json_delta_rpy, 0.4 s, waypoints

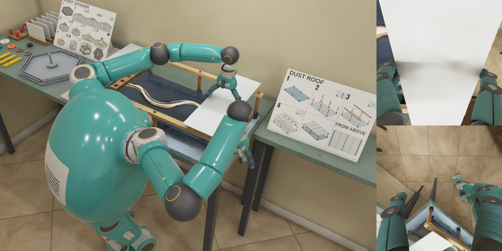R 216 -442 1136, 0 0 -100, -93 37 0, 126, tips 0 -75 146, 12 74 147, -12 74 147. L 526 -91 1051, 0 1 -100, 33 -94 0, 126, tips 0 84 140, 12 -83 141, -12 -83 142. Base. Camera -407 -956 2000, 49 58 -65, 78 -62 3

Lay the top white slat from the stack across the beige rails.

{"right": {"position": {"x": 0.2, "y": -0.1, "z": 0.0}, "index": {"index_x": 0.0, "index_y": 0.1, "index_z": -0.4}, "middle": {"middle_x": 0.0, "middle_y": -0.7, "middle_z": -0.1}}, "left": {"position": {"x": 2.7, "y": 2.5, "z": -21.2}, "rotation": {"roll": -0.3, "pitch": 0.1, "yaw": 0.7}, "thumb": {"thumb_x": 0.0, "thumb_y": -19.5, "thumb_z": 7.6}, "index": {"index_x": 0.0, "index_y": 14.5, "index_z": 5.9}, "middle": {"middle_x": 0.0, "middle_y": 17.8, "middle_z": 7.0}}, "base": {"forward": 0.2, "left": -0.4, "turn_left": 0.0}}
